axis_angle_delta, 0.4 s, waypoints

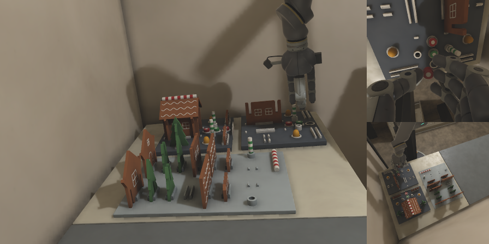R 367 -268 114, -10 -20 -98, -27 -94 22, 17, tips 0 -20 175, 30 16 177, 0 20 178, -30 16 177. Base. Camera 650 856 446, 9 -95 -30, -99 -5 -13

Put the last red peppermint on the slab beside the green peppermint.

position: -3.1 -3.0 -4.9; rotation: -0.21 -0.17 -0.96 9.8; gripper: 0.3; thumb: 0.0 0.4 -0.1; index: 0.0 0.0 0.0; middle: 0.0 -0.8 -0.2; ring: 0.0 0.0 0.0
base: 0.0 0.0 0.0
